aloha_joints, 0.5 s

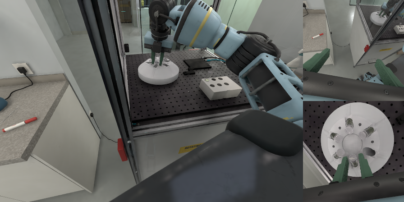R joints 111 44 -78 81 -99 100 78, 573 -320 1189, 25 -9 -96, -66 -74 -10, 25. L joints 59 111 25 117 -35 86 10, 196 310 1459, 61 -47 -63, -61 -79 -1, 110. Torso joints 499. Base. Head -29 42. Camera 112 -40 1429, 65 -35 -67, -48 -88 0
[1.034, 1.945, 0.430, 2.044, -0.608, 1.502, 0.177, 1.00, 1.940, 0.764, -1.361, 1.421, -1.733, 1.754, 1.364, 0.23, 0.499, 0.000, 0.000, 0.000, -0.498, 0.740]

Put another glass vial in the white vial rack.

[1.034, 1.945, 0.430, 2.044, -0.609, 1.503, 0.177, 1.00, 1.939, 0.767, -1.359, 1.424, -1.731, 1.750, 1.365, 0.12, 0.499, 0.000, 0.000, 0.000, -0.498, 0.740]
